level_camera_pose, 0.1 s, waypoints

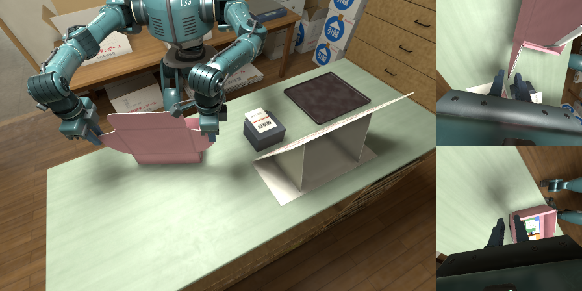R -401 503 428, 0 99 10, -1 -10 99, 22. L -47 504 426, -1 99 10, -1 -10 99, 22. Base. Camera 695, -5 80 60, 100 6 0
R400626357500599510499490599022 L488626357499599510499490599022 B500500500

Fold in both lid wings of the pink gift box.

R404626358500599510499490599022 L484626357499599510499490599022 B500501500
